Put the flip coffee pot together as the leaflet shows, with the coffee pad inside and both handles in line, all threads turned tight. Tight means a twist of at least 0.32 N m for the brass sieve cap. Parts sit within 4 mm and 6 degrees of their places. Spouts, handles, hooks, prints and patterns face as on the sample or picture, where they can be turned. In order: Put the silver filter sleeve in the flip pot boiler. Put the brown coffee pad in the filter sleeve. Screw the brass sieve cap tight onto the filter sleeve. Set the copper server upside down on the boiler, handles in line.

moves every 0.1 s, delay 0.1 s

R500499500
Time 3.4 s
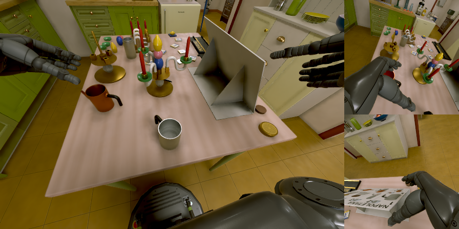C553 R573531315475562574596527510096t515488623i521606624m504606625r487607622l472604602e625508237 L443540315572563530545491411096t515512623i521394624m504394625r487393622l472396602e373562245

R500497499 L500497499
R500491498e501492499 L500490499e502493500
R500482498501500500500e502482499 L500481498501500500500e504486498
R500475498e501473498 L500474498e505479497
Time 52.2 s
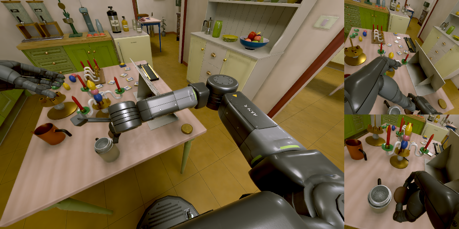C546 R439599318468594487463501593026t516519607i516576607m506544566r490542559l479540554e541555330 L417544323572563530545490411096t515512623i521394624m504394625r487393622l472396602e368569238

R481502498501499500500
R493500499
hold
hold
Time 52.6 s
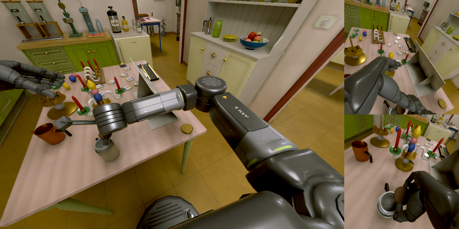C546 R432601317469594487462500592026t516519607i516576607m506544566r490542559l479540554e532555328 L418544323572563530545490411096t515512623i521394624m504394625r487393622l472396602e369569238

hold
hold
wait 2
R502499500
hold
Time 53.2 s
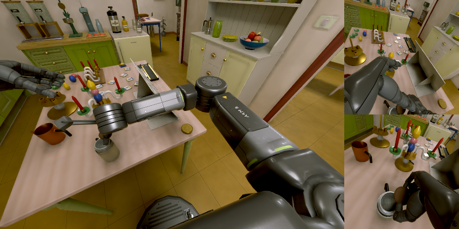C546 R432600317468594487462500593026t516519607i516576607m506544566r490542559l479540554e532556328 L417544323572563530545490411096t515512623i521394624m504394625r487393622l472396602e368569238

hold
hold
R497502492
R492505486
R490509482
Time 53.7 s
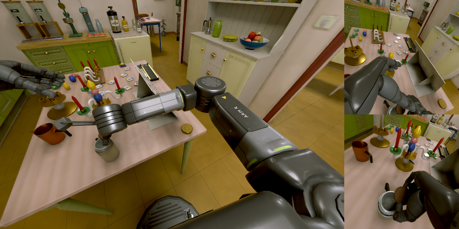C546 R431601316468594487462500592026t516519607i516576607m506544566r490542559l479540554e531556328 L417544323572563530545490411096t515512623i521394624m504394625r487393622l472396602e368569238

R491510485
R496510490
R499508496
R502505499
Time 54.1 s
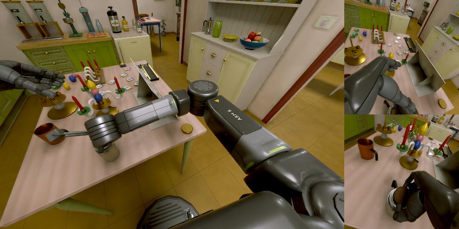C546 R428605311468594487462500593026t516519607i516576607m506544566r490542559l479540554e526558326 L417544323572563530545490411096t515512623i521394624m504394625r487393622l472396602e369569238

hold
hold
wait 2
Lr500502500
Li501500500m501500500r500520501l501508504
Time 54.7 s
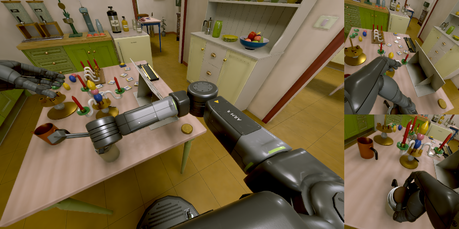C546 R428607311468594487462500593026t516519607i516576607m506544566r490542559l479540554e526559326 L417544323572563530545490411096t515512623i521394624m504394625r487393622l472396602e369569238

Li502500500r501551487l503537506
Li502500500m502500500r502562457l507561486
Lr502540448l506552460
Lr502514464l504525456
